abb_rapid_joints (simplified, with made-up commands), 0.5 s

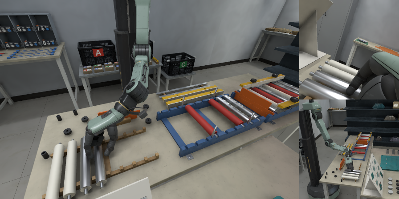R joints 28 19 70 -51 -55 88, 613 -430 43, 31 -32 -89, -8 -95 31, 19, tips 20 30 148, 20 83 150, 8 52 89, -13 49 80. Torso joints 720. Base. Camera 937 -402 487, -71 38 -59, 46 89 2
MoveAbsJ [28.0,19.5,70.1,-50.7,-55.0,87.5], v10, fine, tool0;
g_MoveTo 18.8;
Set_thumb [19.8,29.6,148.4];
Set_index [20.3,82.8,150.1];
Set_middle [8.1,52.1,89.2];
Set_ring [-13.3,48.7,79.7];
Set_torso [719.8];
Set_base [0.0,0.0,0.0];

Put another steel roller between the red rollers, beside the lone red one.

MoveAbsJ [28.0,19.6,68.9,-51.3,-54.4,88.6], v20, fine, tool0;
g_MoveTo 17.8;
Set_thumb [19.8,31.1,148.4];
Set_index [20.2,80.7,150.1];
Set_ring [-13.3,48.7,79.8];
